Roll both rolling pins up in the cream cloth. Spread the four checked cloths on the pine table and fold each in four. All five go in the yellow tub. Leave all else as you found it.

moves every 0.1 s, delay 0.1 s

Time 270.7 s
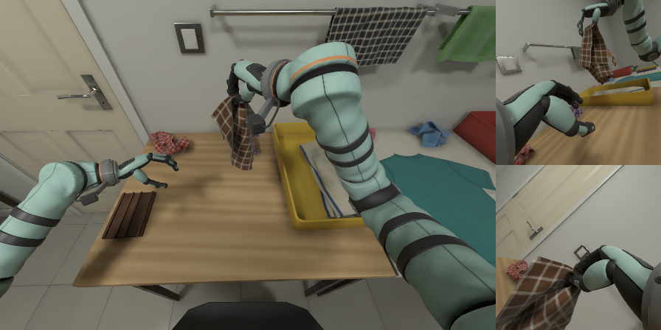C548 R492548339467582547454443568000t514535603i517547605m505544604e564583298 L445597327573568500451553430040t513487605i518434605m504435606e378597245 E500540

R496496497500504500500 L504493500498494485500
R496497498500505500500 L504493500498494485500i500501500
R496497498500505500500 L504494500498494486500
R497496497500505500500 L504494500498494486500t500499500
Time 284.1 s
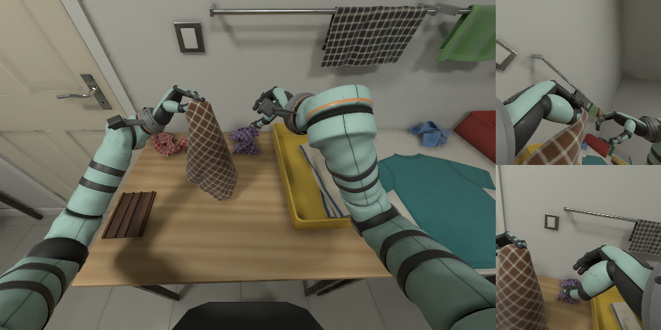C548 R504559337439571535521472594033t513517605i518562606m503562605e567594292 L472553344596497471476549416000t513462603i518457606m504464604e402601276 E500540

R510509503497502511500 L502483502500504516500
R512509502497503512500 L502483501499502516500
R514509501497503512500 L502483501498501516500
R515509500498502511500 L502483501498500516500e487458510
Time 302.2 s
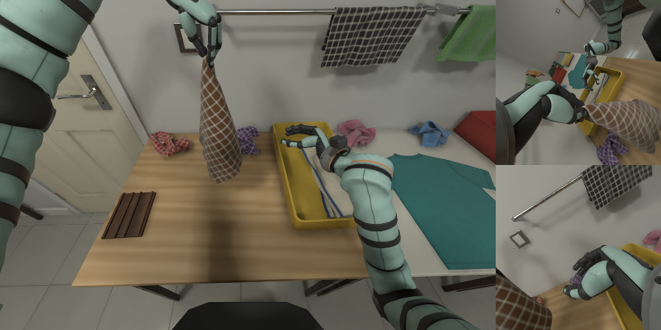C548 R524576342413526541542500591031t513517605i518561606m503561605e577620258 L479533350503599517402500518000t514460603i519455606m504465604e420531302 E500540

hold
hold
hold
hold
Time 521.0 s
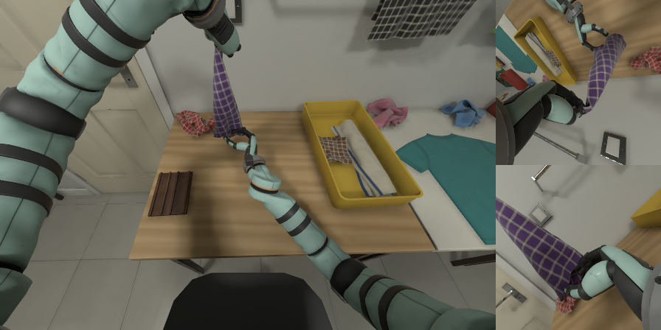C553 R486601353416496554554500584031t512518604i518561606m504561605e556622256 L484538359481527594430429506000t512456600i518453605m504457603e420546306 E500546

hold
hold
hold
hold
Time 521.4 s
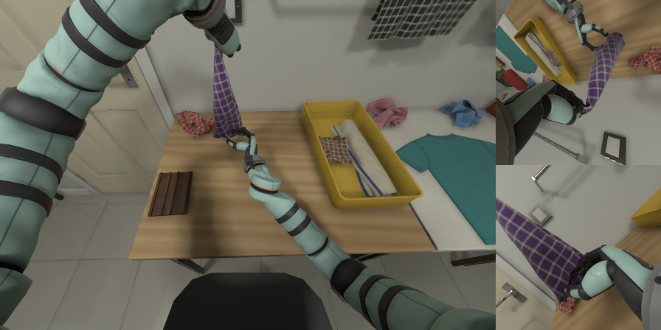C553 R486601353416496554554500584031t512518604i518561606m504561605e556622256 L484538359481527594430429506000t512456600i518453605m504457603e420546306 E500546

hold
hold
hold
hold
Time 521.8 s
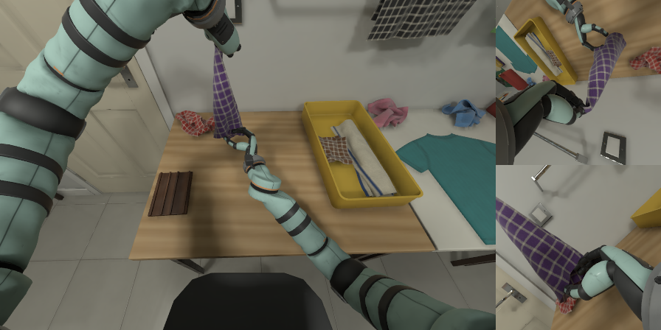C553 R486601353416496554554500584031t512518604i518561606m504561605e556622256 L484538359481527594430429506000t512456600i518453605m504457603e420546306 E500546

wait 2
R501497500
R501495500i500499500
R501493500
R501491500t500501500m500499500e505497508
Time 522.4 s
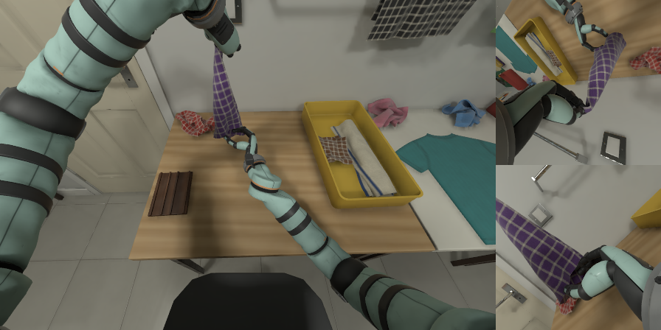C553 R486600353416496554554500584030t512518604i518561606m504561605e556622257 L484538359481527594430429506000t512456600i518453605m504457603e420546306 E500546

R500490500
R500491499i500499500
R500490498t500501500
R501490498t500501500i500499500m500499500
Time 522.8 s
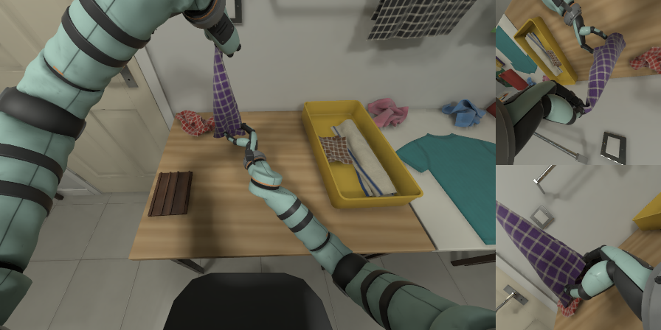C553 R486597353416496554554500584029t513519604i518560606m504560605e558621259 L484538359481527594430429506000t512456600i518453605m504457603e420546306 E500546

R501492499t500504499i500496499
R501494499t500501500i500499500
hold
hold
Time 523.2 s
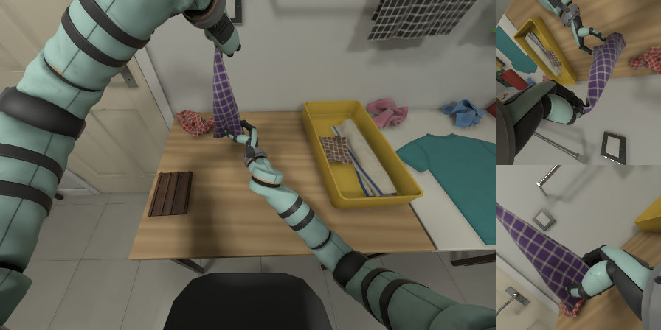C553 R486594353416497554554500584025t513521604i518557605m504559605e558621260 L484538359481527594430429506000t512456600i518453605m504457603e420546306 E500546

Ri500501500
hold
Rt500502500i500499500m500498500
Rt500503499i500497499m500499500
R501498500t501509498i500493498m500498499
R502498500t500502500i500497500m500497500
R502498500t501506499i500496500m500498500
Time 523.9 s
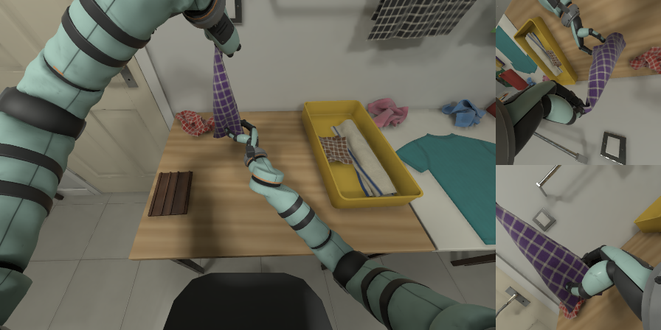C553 R486594353416496554554500584018t513525603i518554604m504557604e558621260 L484538359481527594430429506000t512456600i518453605m504457603e420546306 E500546

R502498500t500498501i500502501m500500501
R502498500t500501501i500497501m500496501
Rt499501501
R502498500t500503501i500495500m500495500
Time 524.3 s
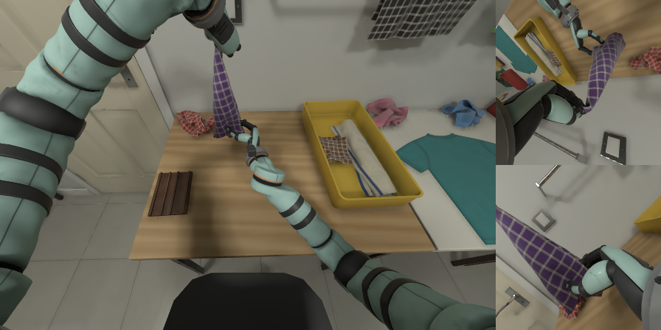C553 R487594354416496554554500584016t513525604i518553606m504555606e559620261 L484538359481527594430429506000t512456600i518453605m504457603e420546306 E500546

Rt500504499i500496499m500498499
R502499500t501511496i499491497m500496498
R502499500t500502500i500499500m500498500
R502498500t500507498i500496498m500497499
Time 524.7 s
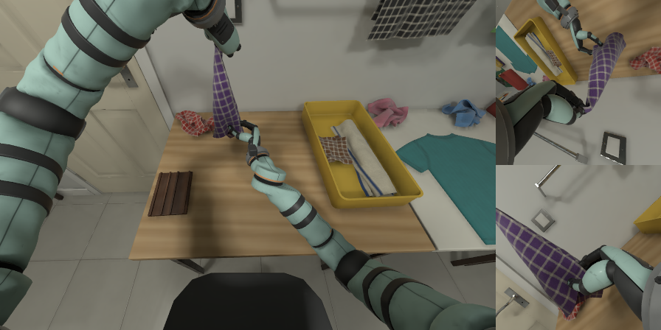C553 R488594354416496554554500584003t513533603i517546604m504550604e559620261 L484538359481527594430429506000t512456600i518453605m504457603e420546306 E500546

Rt501515494i500490496m500495498
R501498500t504527485i499482490m500490495
Rt504526485i498482491
hold
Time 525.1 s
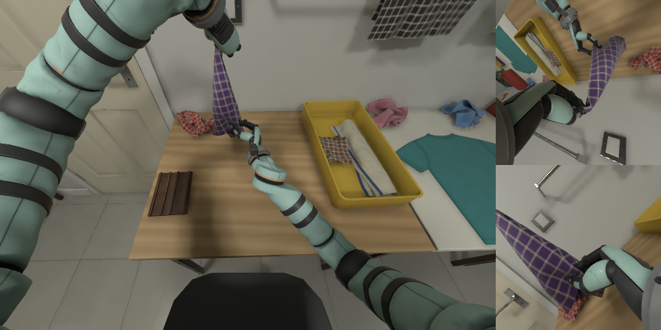C553 R488594355416496554554500584000t513535603i518545604m504548604e560620261 L484538359481527594430429506000t512456600i518453605m504457603e420546306 E500546

Rt504526485
Rt504527485i498481491m501490496
Ri498481490
Ri498481490
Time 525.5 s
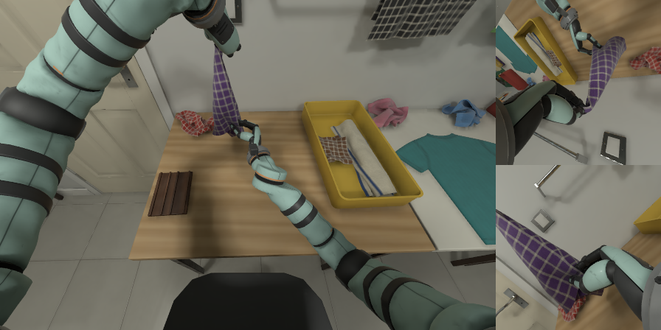C553 R488594355416496554554500584000t513535603i518544604m503548604e560620261 L484538359481527594430429506000t512456600i518453605m504457603e420546306 E500546

Rt504528484i499481490m500489495
hold
Ri499481489
Rt505527484i499480489m501491496
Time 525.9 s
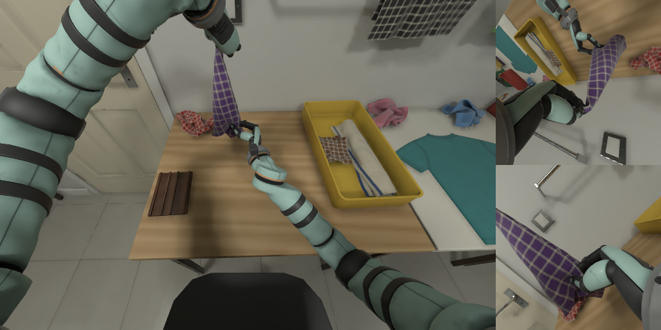C553 R488594355416496554554500584000t512536602i517543604m503545604e560620261 L484538359481527594430429506000t512456600i518453605m504457603e420546306 E500546

hold
hold
Rt504528484
hold
